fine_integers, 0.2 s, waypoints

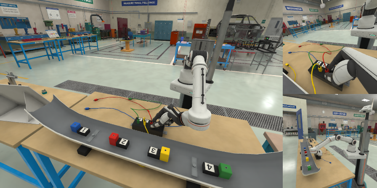R 701 64 60, 35 -58 -74, -86 -51 0, 0, tips 23 52 176, 23 82 178, 10 64 89, -14 61 79, -31 59 72. Base. Camera 1200 372 580, -68 -55 -48, -63 77 2
70087,6371,6033,22961,-13030,8874,0,2312,5250,17643,2271,8172,17835,963,6361,8860,-1418,6083,7947,-3105,5920,7228,0,0,0

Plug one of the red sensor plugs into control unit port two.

70066,6292,5126,22967,-12963,8805,0,2420,7500,16843,2688,5821,16944,952,6331,8929,-1478,6088,7904,-3027,5891,7291,-15,36,0
